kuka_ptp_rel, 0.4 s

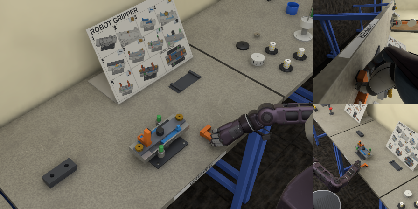R joints 55 62 -77 106 98 -25 -92, 506 -149 13, 69 14 -71, -20 98 0, 10, tips 13 24 105, 13 55 106, 5 37 62, -9 34 56, -18 33 50. Torso joints 645. Base. Camera -101 531 1046, 58 -42 -70, -58 -81 0

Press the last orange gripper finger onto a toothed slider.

GRIP(0.0)
SET_thumb({thumb_x 0.9, thumb_y 10.8, thumb_z -3.8})
SET_index({index_x 2.0, index_y -10.7, index_z -3.7})
SET_middle({middle_x 0.0, middle_y 0.0, middle_z -2.9})
SET_ring({ring_x 0.0, ring_y 0.0, ring_z -3.0})
SET_little({little_x 0.8, little_y 0.0, little_z -1.0})
